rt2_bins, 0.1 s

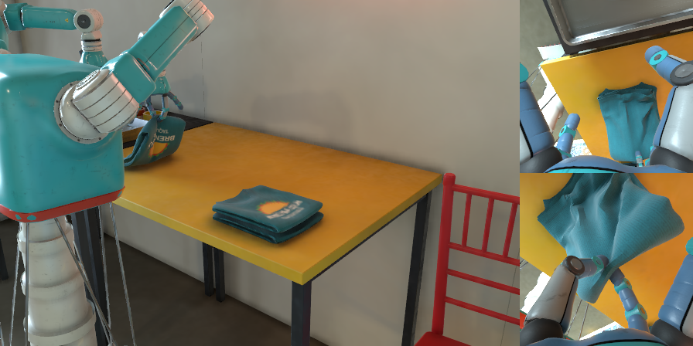R 407 86 153, 0 6 -100, 11 -99 -6, 3, tips 0 -6 123, 96 0 108, 0 10 122, -97 0 108. L 362 334 204, 0 0 -100, 81 59 0, 100, tips 0 57 123, 96 0 108, 0 -56 123, -96 0 108. Base. Camera -440 -1147 534, 67 65 -36, 69 -72 -1

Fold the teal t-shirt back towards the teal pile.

0 127 128 133 128 128 128 255 128 128 128 128 128 128 128 128 128 128 128 128 128 128 128 128 128 128 52 128 128 128 128 128 128 128 128 128 128 128 128 128 128 128
